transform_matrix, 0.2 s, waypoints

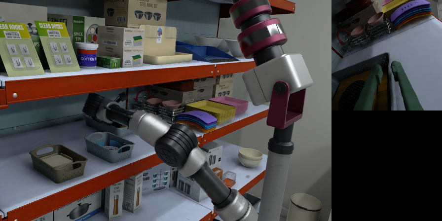R 640 -25 1299, 17 -90 -40, -96 -7 -26, 18. Camera -253 906 1691, 59 -77 -26, -78 -62 8
matrix: -0.202 -0.964 0.175 0.640 -0.428 -0.074 -0.901 -0.025 0.881 -0.257 -0.398 1.299; gripper: 0.018

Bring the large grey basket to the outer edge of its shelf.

matrix: -0.209 -0.971 0.120 0.644 -0.481 -0.005 -0.877 -0.030 0.852 -0.240 -0.466 1.280
